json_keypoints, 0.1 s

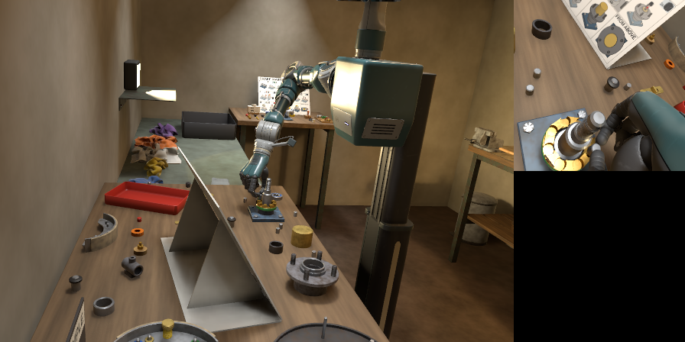R 274 -184 59, -16 5 -99, 71 70 -8, 1, tips 17 34 107, 19 55 108, 7 45 63, -10 43 56, -22 41 51. Base. Camera 566 1112 555, -20 -93 -29, -98 18 8
{"arm": {"points": [292.7, -190.0, 177.4, 266.4, -191.5, 59.8, 281.6, -176.6, 58.2], "thumb": [17.4, 33.6, 107.2], "index": [18.7, 54.9, 107.8], "middle": [6.6, 45.0, 62.6], "ring": [-10.1, 43.3, 55.7], "little": [-21.6, 41.4, 51.1]}, "base": [0.0, 0.0, 0.000]}

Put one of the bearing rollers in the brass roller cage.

{"arm": {"points": [292.8, -190.8, 176.2, 267.0, -191.8, 58.6, 281.4, -177.7, 57.0], "thumb": [18.1, 40.4, 103.5], "index": [19.9, 48.7, 104.4], "middle": [6.6, 45.0, 62.5], "ring": [-10.4, 42.7, 55.9], "little": [-20.9, 41.1, 51.2]}, "base": [-0.1, -0.1, 0.000]}
